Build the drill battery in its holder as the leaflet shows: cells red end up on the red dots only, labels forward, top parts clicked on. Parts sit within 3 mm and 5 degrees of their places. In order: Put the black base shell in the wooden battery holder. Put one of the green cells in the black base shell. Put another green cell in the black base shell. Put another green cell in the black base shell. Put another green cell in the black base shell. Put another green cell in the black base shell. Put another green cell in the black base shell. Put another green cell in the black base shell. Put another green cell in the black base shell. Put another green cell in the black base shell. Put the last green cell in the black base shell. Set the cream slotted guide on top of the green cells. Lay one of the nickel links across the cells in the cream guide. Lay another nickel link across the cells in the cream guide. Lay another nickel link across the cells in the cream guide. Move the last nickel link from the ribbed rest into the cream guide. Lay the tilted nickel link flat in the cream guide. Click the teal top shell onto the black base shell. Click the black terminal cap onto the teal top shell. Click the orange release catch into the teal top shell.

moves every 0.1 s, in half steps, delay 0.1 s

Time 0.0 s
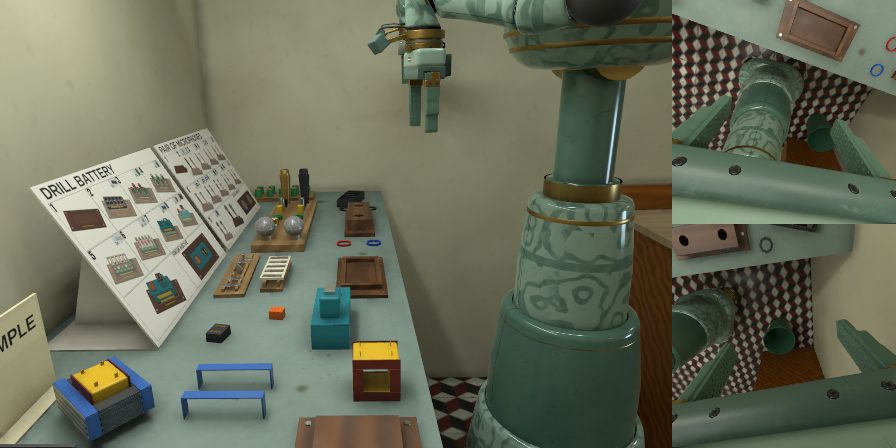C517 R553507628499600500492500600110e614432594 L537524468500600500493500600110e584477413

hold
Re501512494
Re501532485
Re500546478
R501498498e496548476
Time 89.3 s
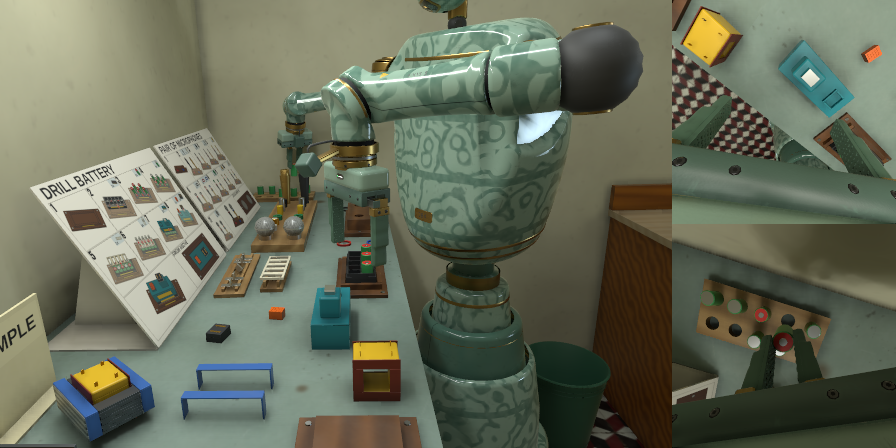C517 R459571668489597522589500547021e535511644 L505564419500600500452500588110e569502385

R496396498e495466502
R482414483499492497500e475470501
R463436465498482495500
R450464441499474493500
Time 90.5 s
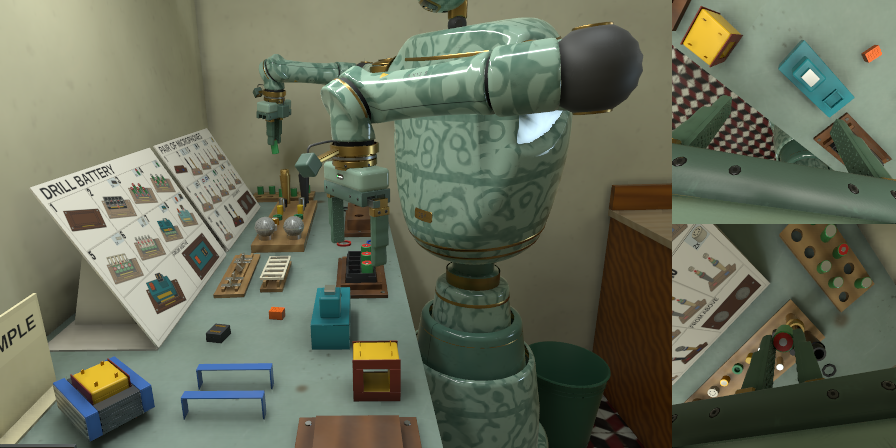C517 R449548623491599513551494586021e521500643 L505564419500600499452500588110e569501385

R514500391496466494500e461504493
R514500391495466496500
R512500391495466496500
R513500393495468496500
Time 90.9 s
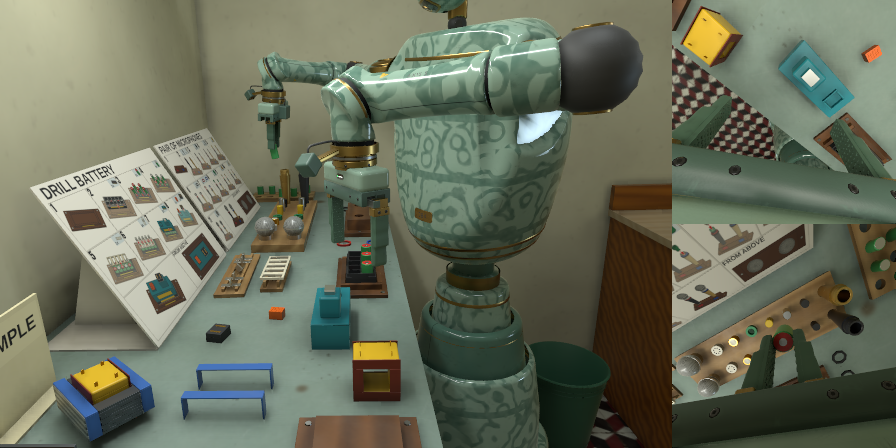C517 R452548599492599508526494596021e513500641 L505564419500600499452500588110e569502385

R512498391495468497500
R512498391495466497500
R514500391495466497500
R516500392495466497500
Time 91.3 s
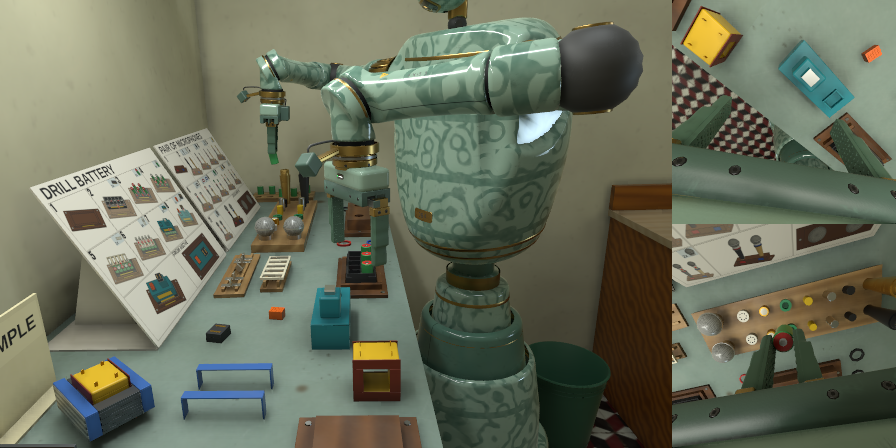C517 R455548572493600503498497600021e494502633 L505564419500600499452500588110e569501385

R516498392495466497500
R520498392495466497500e424508440
R525498395494464499500
R534498396495464502500
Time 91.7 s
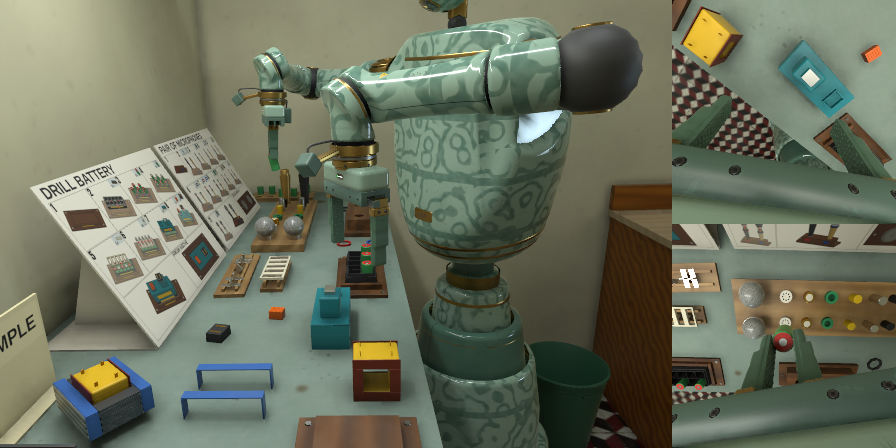C517 R458548551494600499475500597021e480504623 L505564419500600499452500588110e569501385

R537500398496466500500
R542498398494464499500
R547498401494464499500
R553500406493466501500
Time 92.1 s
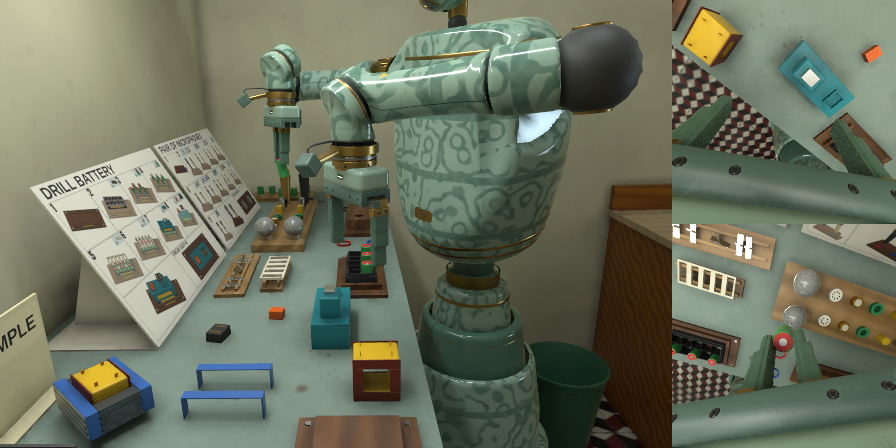C517 R467548529495600494449503586021e466505606 L505564419500600499452500588110e569501385

R557500407493466501500
R562498410495466502500
R565498414494466504500
R567498414492466503500
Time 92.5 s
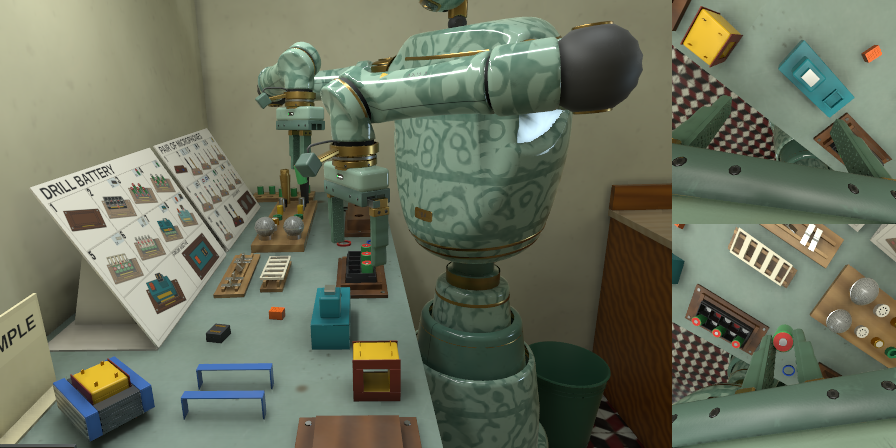C517 R480548509496599490428504570021e457506584 L505564419500600499452500588110e569501385

R569498415493466501500e493512393
R569498415495466502500e501514390
R566502416494466504500e508516395
R562514425492466503500e517528408
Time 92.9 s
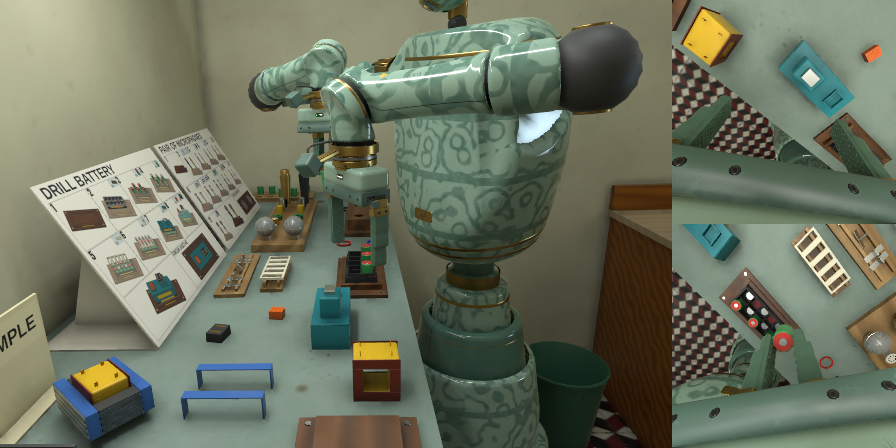C517 R495548490497599485413505548021e456508559 L505564419500600499452500588110e569501385

R551530438491466505500e521546428
R534554456493466506500e522570457
R522576473493466506500e524592487
R509588486493468506500e525602512
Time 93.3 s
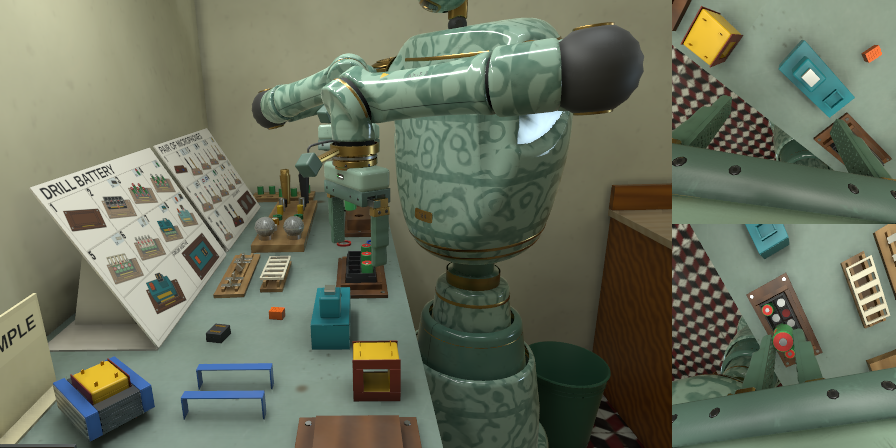C517 R505560477499598479402503520021e461522543 L505564419500600500452500588110e569501385

R502590496493472506500e527598526
R499574502496480505500e522576528
R499552502498486504500e518550522
R499532502e511530514
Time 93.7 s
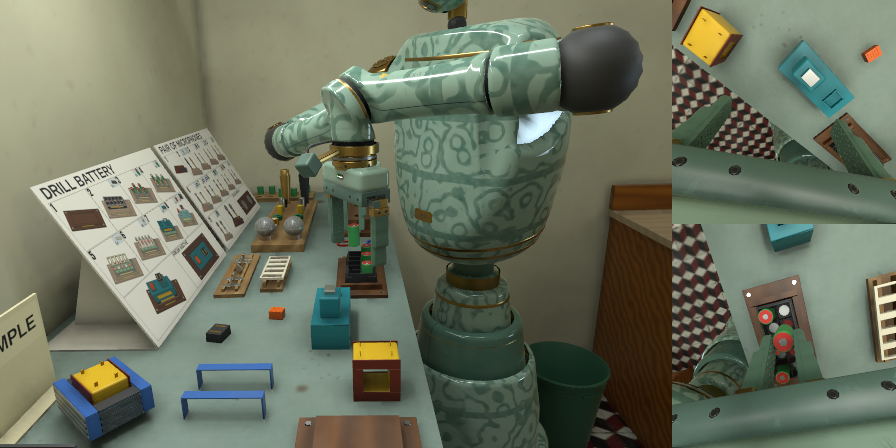C517 R506575476500597476400501504021e465537547 L505564419500600500452500588110e569502385

R499518502
hold
hold
hold
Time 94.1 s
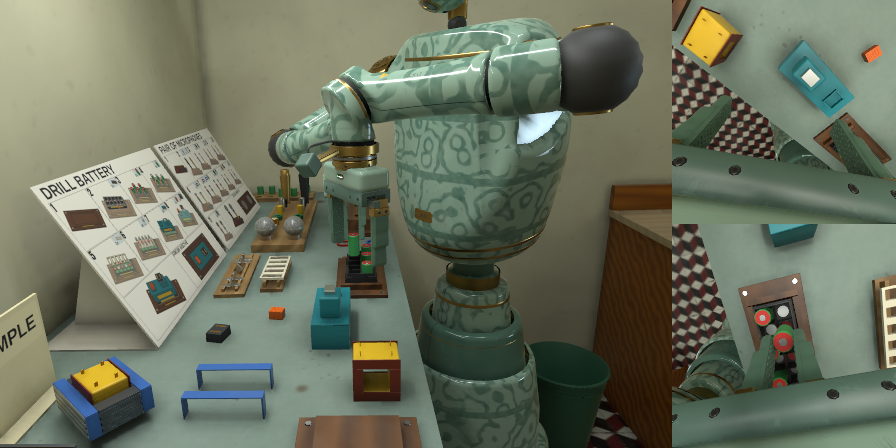C517 R505578476500597476400500503021e467541548 L505564419500600500452500588110e569502385

R501514503498500504500
R501528503497500505500
R501528503
R501522503
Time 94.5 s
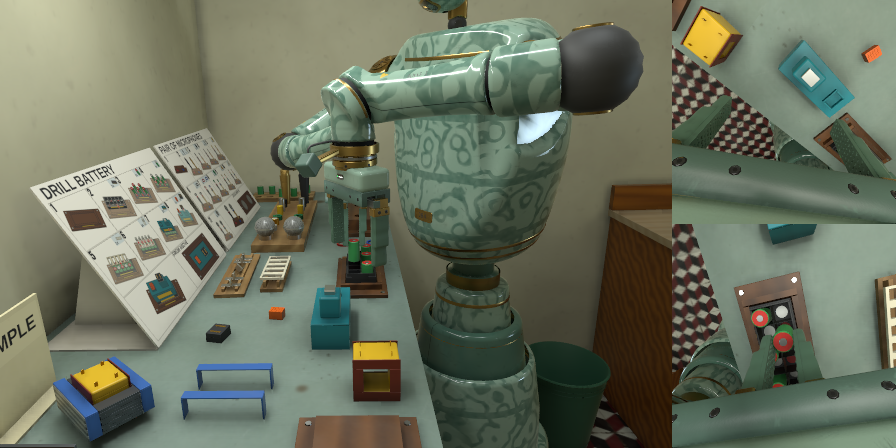C517 R505582477497597475400498503021e468544549 L505564419500600500452500588110e569502385

R502520501
R500520500
R500522500
R501522503
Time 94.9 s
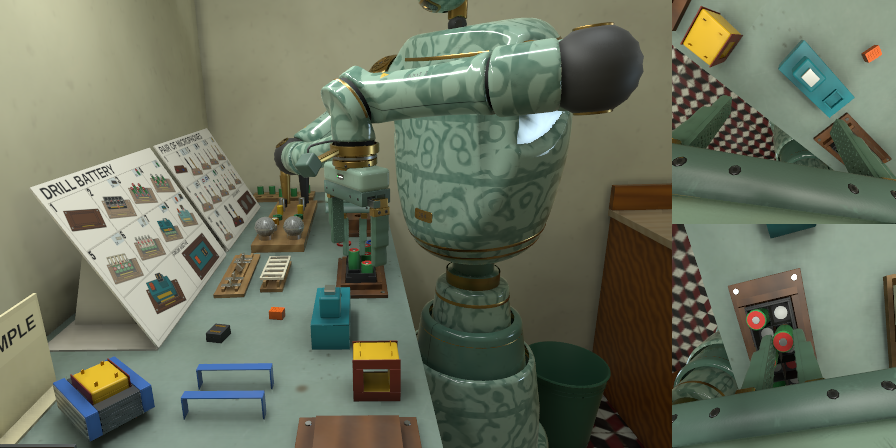C517 R505587477497597475400498503021e470547551 L505564419500600500452500588110e569502385

R501518503
R500510500
R500504500
hold
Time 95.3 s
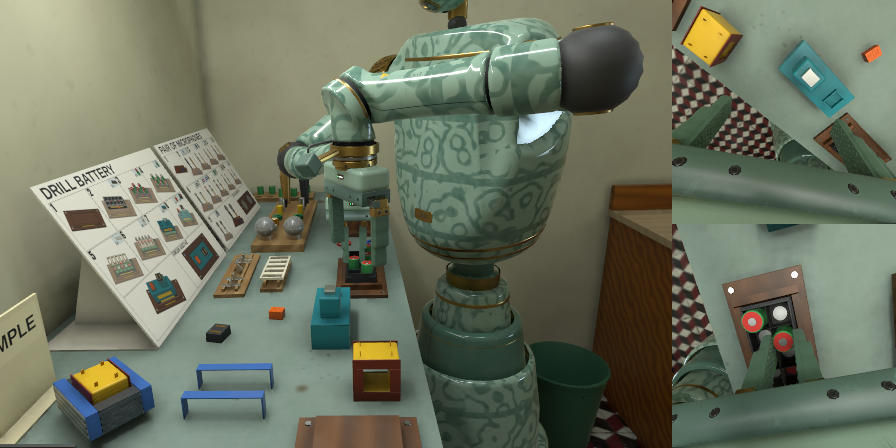C517 R505590477497597475400498503021e472549552 L505564419500600500452500588110e569502385

hold
hold
R502498501500500500510
R502498501500500500509
hold
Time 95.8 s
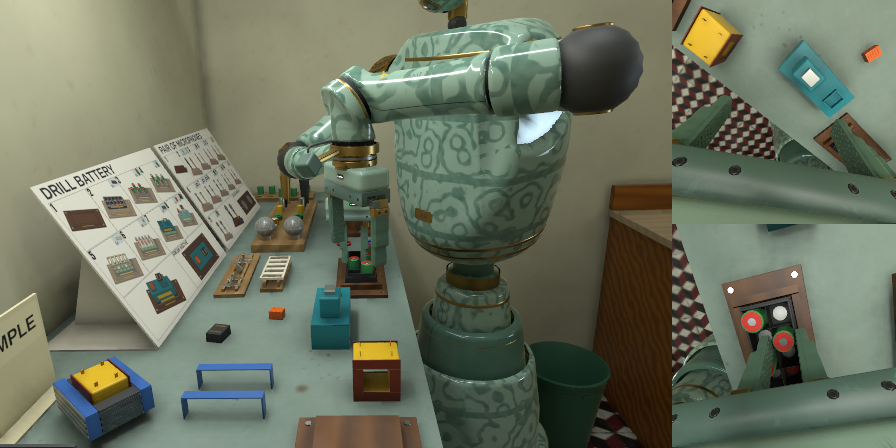C517 R505591477497597475400498503031e472549552 L505564419500600500452500588110e569502385

R500500500
R500486500
R500462500
R500434500
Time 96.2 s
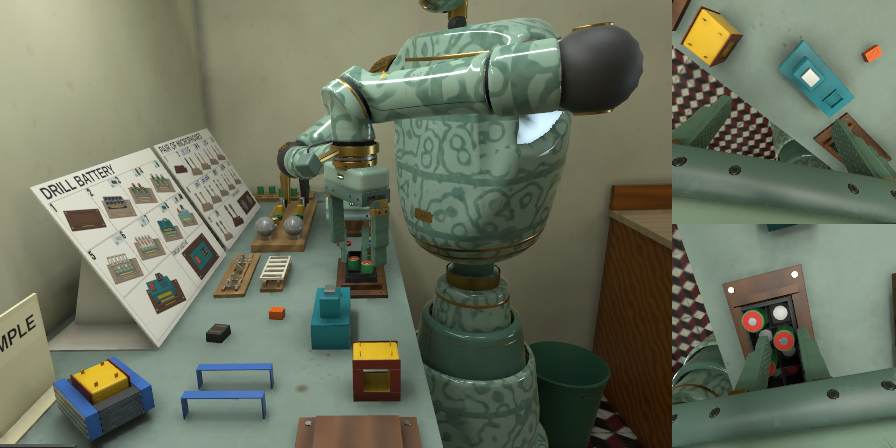C517 R505589477497597475400498503030e471549552 L505564419500600500452500588110e569502385

R500410496e472440471
R492412479501506498505e478434458
R481432451504518497500e488440446
R469458434504526495500
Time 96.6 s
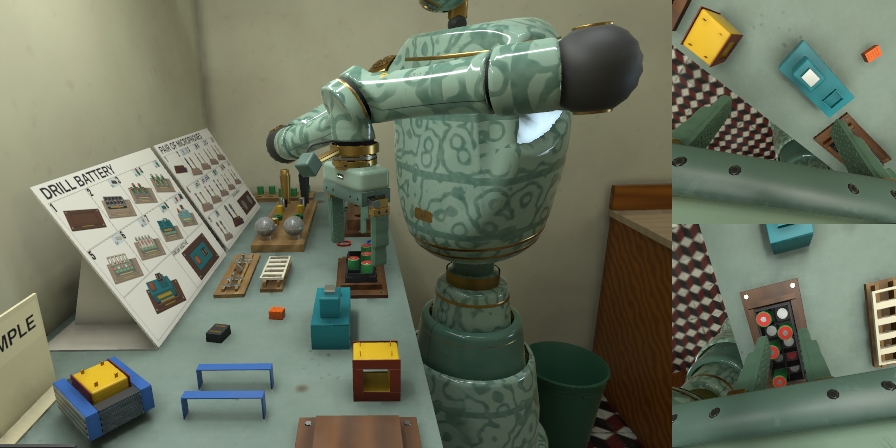C517 R505572475497597475400498505036e466537546 L505564419500600499452500588110e569501385

R461480437505532494500
R457494475505534494500
R453496529503534495500
R451496572503536495500e469488570
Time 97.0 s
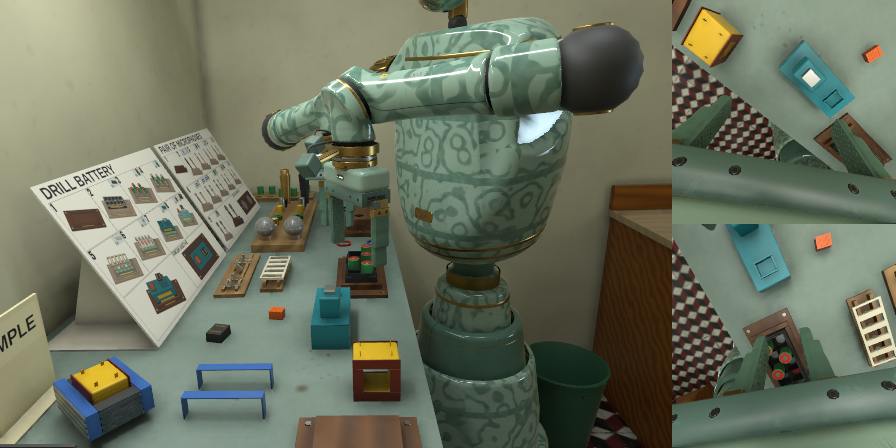C517 R497567464496598480404502527035e466529537 L505564419500600500452500588110e569501385

R454494593504534495500e470486587
R453494599506532496500e474482598
R454494602506532496500e480480603
R455496605506534496500e488478605
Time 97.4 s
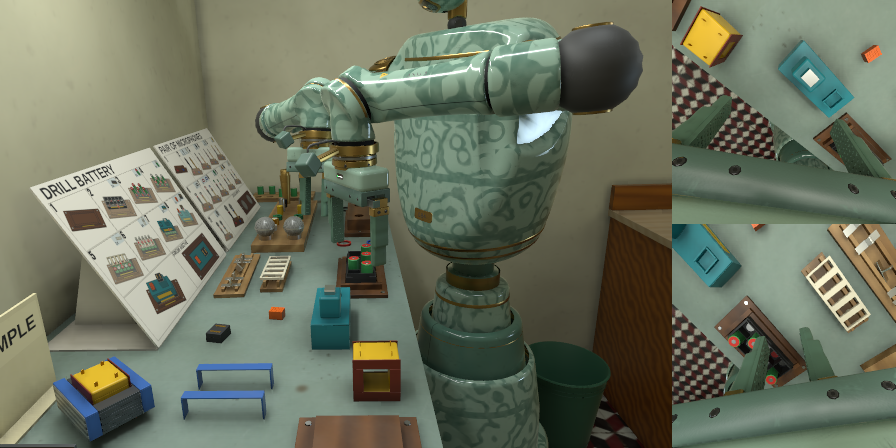C517 R486566482495599484414504551035e459525555 L505564419500600500452500588110e569501385

R453496604506534496500e498480607
R454496602505534498500
R456496603505534498500
R456494603505532498500
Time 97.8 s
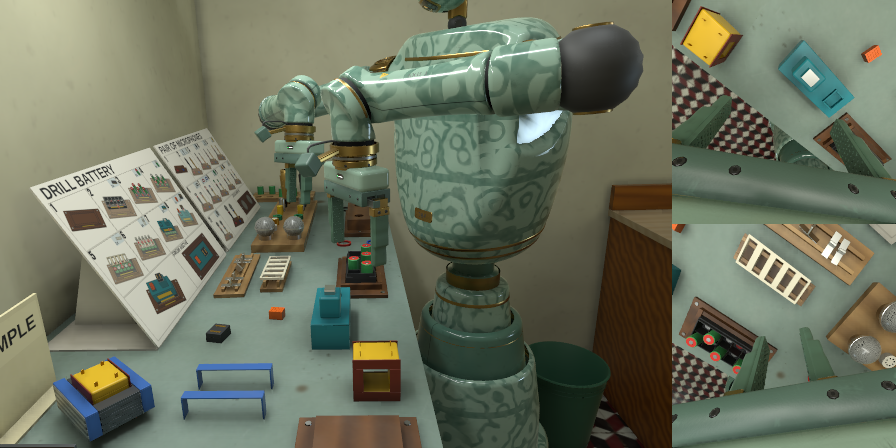C517 R475565504494599488431504572035e458521579 L505564419500600500452500588110e569501385

R456494603505532498500
R457494606505534498500
R460496607505534498500
R467496608505534498500
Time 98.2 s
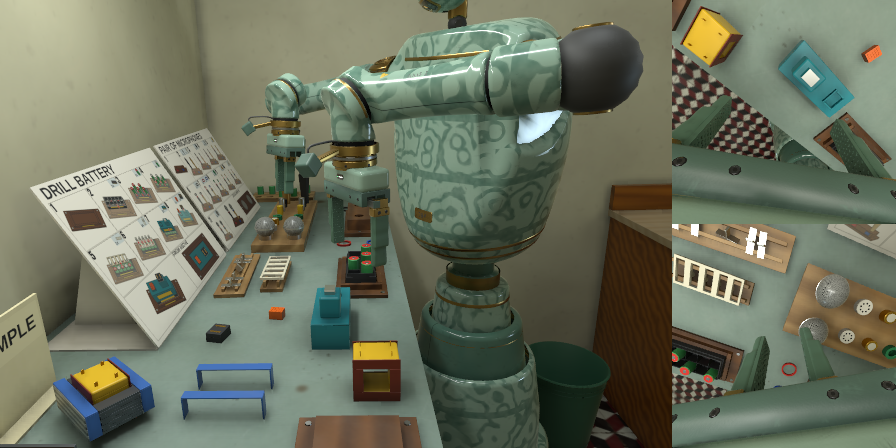C517 R466563527493599493451503587035e466515603 L505564419500600500452500588110e569502385

R470494610504534500500
R475494610506534501500
R481494610506534501500
R485494610504534502500
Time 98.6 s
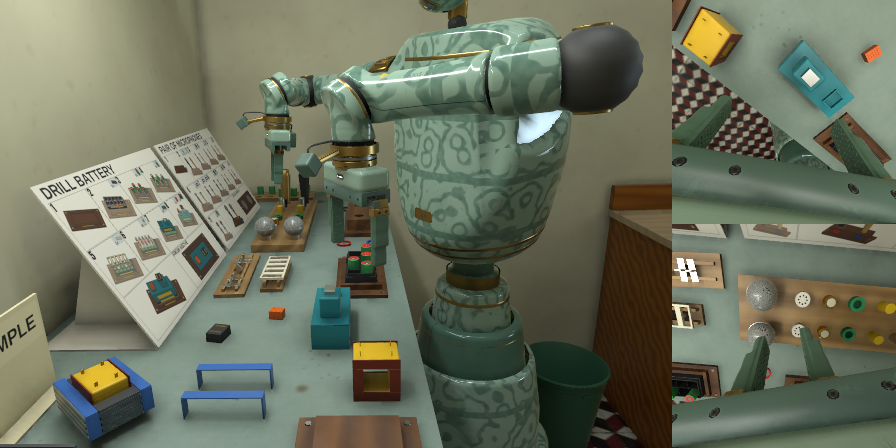C517 R459562551492600498476500597035e480509623 L505564419500600500452500588110e569502385

R490494610504534502500
R494494612505534503500
R498494612505534503500
R502494612504534502500
